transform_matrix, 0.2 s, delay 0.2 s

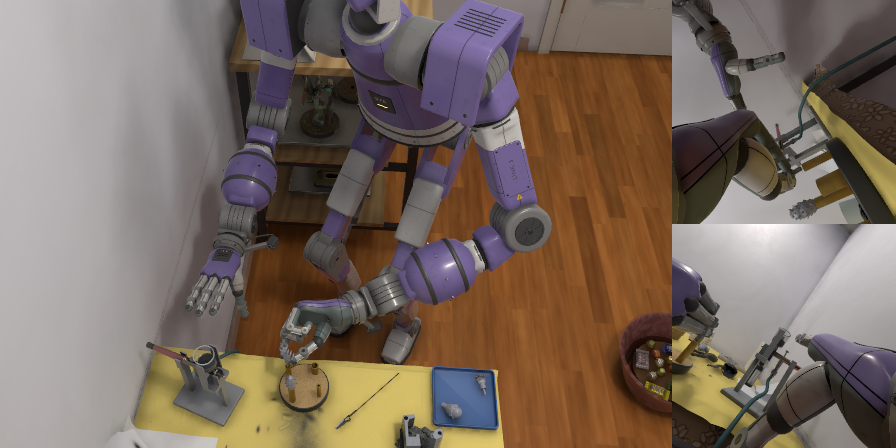R 535 -71 724, 74 31 -60, 55 23 80, 96, tips 46 -30 112, 26 142 99, 5 153 102, -17 145 97. L 534 95 738, 100 8 -3, -8 99 -9, 0, tips 15 -37 124, 16 -56 125, 7 -44 68, -10 -41 60. Base. Camera 1009 491 1827, -55 -34 -76, -53 85 0
right matrix: -0.389 0.553 0.737 0.535 0.921 0.233 0.312 -0.071 0.001 0.800 -0.600 0.724; gripper: 0.096; thumb: 0.046 -0.030 0.112; index: 0.026 0.142 0.099; middle: 0.005 0.153 0.102; ring: -0.017 0.145 0.097
left matrix: -0.022 -0.083 0.996 0.534 -0.089 0.993 0.081 0.095 -0.996 -0.087 -0.030 0.738; gripper: 0.000; thumb: 0.015 -0.037 0.124; index: 0.016 -0.056 0.125; middle: 0.007 -0.044 0.068; ring: -0.010 -0.041 0.060
base: 0.000 0.000 0.000

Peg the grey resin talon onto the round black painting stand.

right thumb: 0.046 -0.031 0.111; index: 0.026 0.143 0.097; ring: -0.018 0.145 0.097
left matrix: -0.023 -0.083 0.996 0.534 -0.089 0.993 0.081 0.096 -0.996 -0.087 -0.030 0.732; thumb: 0.016 -0.040 0.123; index: 0.016 -0.054 0.124
